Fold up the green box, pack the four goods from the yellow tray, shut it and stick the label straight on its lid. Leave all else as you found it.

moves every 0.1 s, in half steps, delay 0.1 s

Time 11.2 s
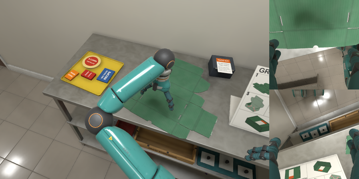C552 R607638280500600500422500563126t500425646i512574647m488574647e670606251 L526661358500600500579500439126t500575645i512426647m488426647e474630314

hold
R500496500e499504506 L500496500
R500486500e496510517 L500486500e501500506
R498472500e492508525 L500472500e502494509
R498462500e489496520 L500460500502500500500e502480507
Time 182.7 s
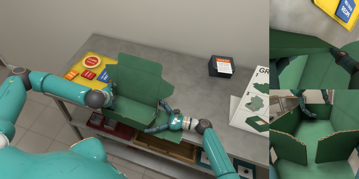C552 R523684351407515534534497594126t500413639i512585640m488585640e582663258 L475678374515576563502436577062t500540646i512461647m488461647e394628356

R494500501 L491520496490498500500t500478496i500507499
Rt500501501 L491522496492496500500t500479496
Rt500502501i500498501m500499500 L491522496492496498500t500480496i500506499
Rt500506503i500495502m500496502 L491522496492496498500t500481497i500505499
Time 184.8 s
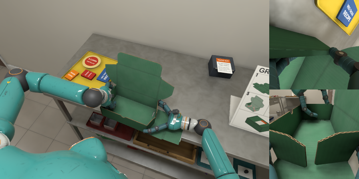C552 R522684350407515534534497594126t500414639i512585640m488582641e582663257 L474678375517577562493439579058t500537645i512463646m488461647e391629356

Rt500501500 Lt500494500
Lt500495500
Lt500496500i500499500
Rt500502501 Lt500497500
Rt500504503i500496502m500498501 Lt500498500
Rt500505503i500495502m500497501 Lt500498500i500498501
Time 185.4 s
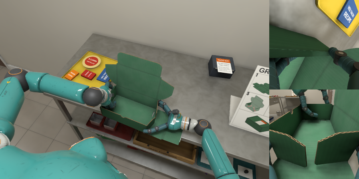C552 R522684350407515534534497594126t500414639i512584640m488582641e582663257 L474678375516578561491440579058t500537645i512462646m488461647e391629356

Lt500499500
R498502500t500504502i500497502
Rt500502501i500498501m500501500 L498510500498502501500t500499500
Ri500498501 Lt500499500
Rt500501500i500498501m500502499 Lt500499500
Lt500499500
R500504502500500498500i500499501 Lt500499500
R498506500503502495500t500502502i500498502m500500501 L498508500
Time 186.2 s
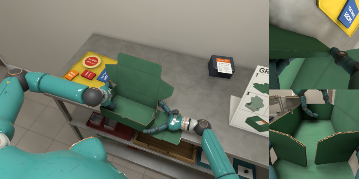C552 R521684350407515534534497594126t500414638i512584640m488582641e582663257 L474679375516578560492440580061t500539645i512461647m488461647e391629355

R498508500507504489500t500506504i500494503m500497502 Lt500499500i500500499
R498510500507504487500t500509505i500492504m500494503 Lt500499500
R496512501507504487500t500506503i500494503m500497501 Lt500499500
R496512501507504487500t500504502i500497502m500500499 Lt500499500
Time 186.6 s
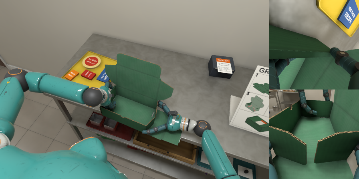C552 R521685350409520537536491593126t500415639i512583641m488579643e583663256 L474679375516578560492440580062t500540645i512461646m488461647e391629355

R496514501507506487500t500502501i500498501m500502499
R496514501508506485500i500498501m500502499
R496512501507504487500t500502501m500502499
R496508501504502493500t500502501m500502499
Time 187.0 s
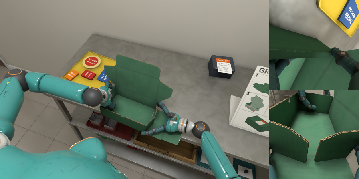C552 R521688350413527541538483591126t500413638i512586639m488581642e584662254 L474679375516578560492440580062t500541645i512461646m488461647e391629355

Ri500496502 Li500500501
hold
Rt500504503i500494503
Rt500506504i500493504m500498501
Rt500507504
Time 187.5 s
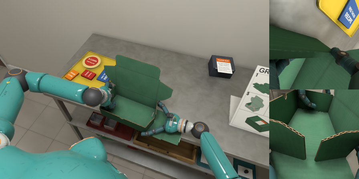C552 R521688350414528542538481591126t500412638i512587639m488582641e585661253 L474679375516578560492440580063t500541645i512461647m488461647e391629355

Rt500505503i500494504m500499501 L500504500500502502500t500497500
Rt500504502i500495503m500501500 L500502498499506504500
L502500499499510506500
Rt500503501i500495502m500501499 L502498499500514508500
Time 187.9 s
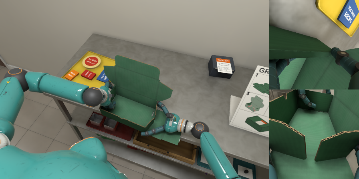C552 R521688350414528542538481591126t500412638i512587639m488582642e585661253 L474679375516578560494440580063t500541645i512461647m488461647e391628356

Ri500496502 L504498499502516511500
Rm500501499 L504502499500514508500t500496500i500502499
R500504500t500504503i500495503m500499500 L502504499500510508500
Rt500507504i500492504m500497501 L502506499501508506500i500504499
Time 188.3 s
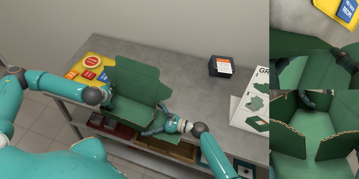C552 R520688350414528542538481590126t500412637i512587639m488583641e585662253 L474678375517578560504439579065t500542646i512458647m488461647e391627356

Rt500511506i500489506m500494503 L502506499499508506500t500495500
Rt500510505i500490505 Lt500494500i500505499
Rt500508504i500491504m500498501 L500506498t500493500
Rt500506503i500493504m500501500 Lt500492500i500506499
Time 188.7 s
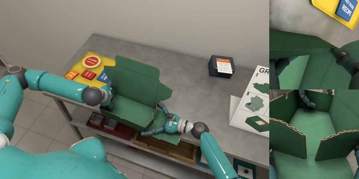C552 R521688350414528542538481591126t500414639i512586640m488579643e585662253 L474678375518578560507438578066t500543646i512459647m488461647e391626356

Rt500504502i500495503
Rt500503502m500502499 Lt500491500i500506499
Rt500502501i500495502 L502510499i500507499
Rm500502499 L502514500499504506500t500490500
Rt500502501i500496502 L502518500
Rt500503502i500495503 L502520500497506505500t500489499i500507499
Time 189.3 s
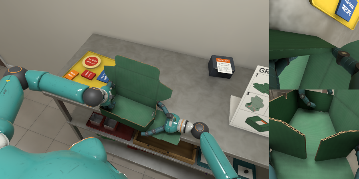C552 R520688350414528542538481590126t500413638i512586639m488582642e585662253 L475679375517578561508438578066t500543646i512459646m488461647e392626356

Rt500506504i500493504m500497501 L500524502t500488499i500507499
Rt500507504i500492505 L500524502t500487499
Rt500505503i500493504m500498501 L500524502t500485499
Rt500503501i500494503m500501500 Lt500484499i500506500
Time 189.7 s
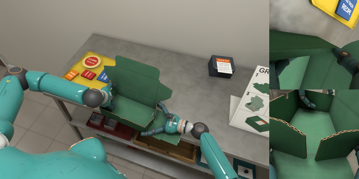C552 R520688350414528542538481590126t500414639i512586639m488580642e585662253 L475679375518577561509437577067t500545645i512461646m488461647e392627356

Rt500502501i500494503 Lt500483499
Ri500495503m500501499 Lt500482499
Rt500501501m500501499 L500522502493504504500t500481499
Rm500502499 L499524504493506504500t500480499i500506501
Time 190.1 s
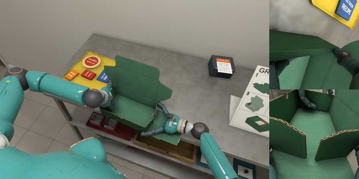C552 R520688350414528542538481590126t500413638i512586639m488581642e585662253 L475679375518577562509436577067t500545645i512461646m488461647e392627356

Ri500496503 L499526504494508507500t500479499
Ri500496502 L497528505494508507500
L497530505t500478498
L497530505492506506500t500477498
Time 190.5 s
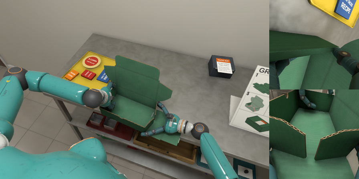C552 R521688350414528542538481590126t500412638i512587640m488583641e585662253 L475679375519576562511436576066t500544645i512460647m488461647e391627356

hold
Lt500476498
Lt500475498
Lt500475497i500508500
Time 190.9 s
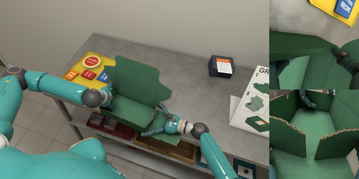C552 R520688350414528542538481590126t500412638i512586640m488583641e585662253 L475679375519576562511436576066t500543645i512460647m488461647e391627356

Lt500475497
L495530503492502506500t500474497
L497528503491498502500
L499526504488496497500
R499494504 Lt500474496i500509499
R499488506
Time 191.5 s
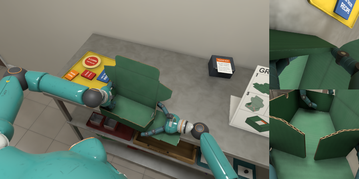C552 R520688350414528542538481590126t500412638i512585640m488583641e585662253 L475679376519576562507436576062t500541646i512462647m488461647e391627356

R499486506
R499486506 Li500505499
R499484506 Li500504499
R499486506 L499530496490502506500
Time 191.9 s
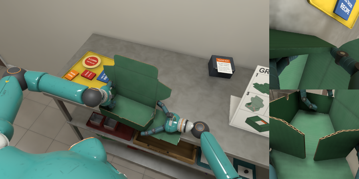C552 R520686350414528542538481591126t500411638i512585640m488583641e585661253 L475679376520576562506436577060t500540645i512463647m488461647e390627356

R499492504 L499532496490504506500
L499532498490506508500i500504500
R501498504i500499501 L497534497492508508500i500503500
L497534497491508510500
